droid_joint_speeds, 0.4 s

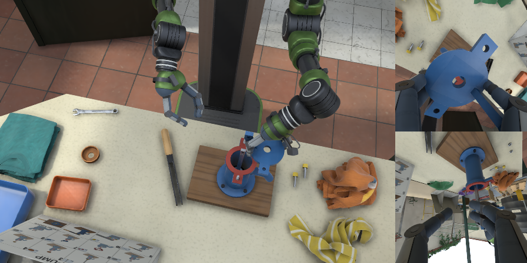R joints -19 -18 124 -22 -44 -91, 501 -48 310, 55 61 -57, -74 67 0, 30, tips 0 -25 145, 12 23 147, -12 23 146. L joints 7 7 107 46 -88 122, 554 173 285, 11 -17 -98, 49 -85 20, 66, tips 0 43 143, 12 -41 145, -12 -39 145. Torso joints 831. Camera 1038 64 1277, -45 -8 -89, -18 98 1

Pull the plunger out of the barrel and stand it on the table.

[-0.84, 0.11, -0.34, -1.40, -0.64, 1.70, 0.76, 0.000, 0.000, 0.000, 0.000, 0.000, 0.000, 0.000, 0.000, 0.000, 0.37, 0.07, -0.17, 0.14, -0.19, -0.30, 0.59, 0.000, 0.000, 0.000, 0.000, 0.000, 0.000, 0.000, 0.000, 0.000, 0.000]
